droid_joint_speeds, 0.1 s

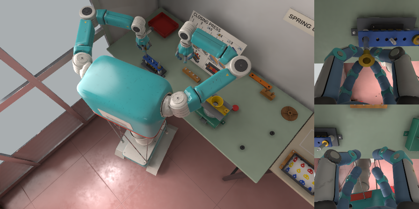R joints 89 57 -57 120 106 -100 -122, 364 -170 291, 0 0 -100, -90 -44 -1, 30, tips 0 -21 123, 21 0 123, 0 22 123, -21 0 123. L joints 84 49 -75 112 -91 83 16, 415 129 169, 4 -5 -100, 43 -90 6, 20, tips 0 16 123, 16 0 123, 0 -17 123, -17 0 123. Torso joints 415. Base. Camera -307 -391 1258, 33 22 -92, 44 -89 -6

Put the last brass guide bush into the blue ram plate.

[0.00, 0.00, 0.00, 0.00, 0.00, 0.00, 0.00, 0.76, 0.000, 0.000, 0.000, 0.000, 0.000, 0.000, 0.000, 0.000, 0.000, 0.000, 0.000, 0.000, -0.05, -0.02, -0.01, -0.06, 0.04, -0.01, -0.06, 0.96, 0.000, 0.000, 0.000, 0.000, 0.000, 0.000, 0.000, 0.000, 0.000, 0.000, 0.000, 0.000, 0.000, 0.000, 0.000, 0.00]
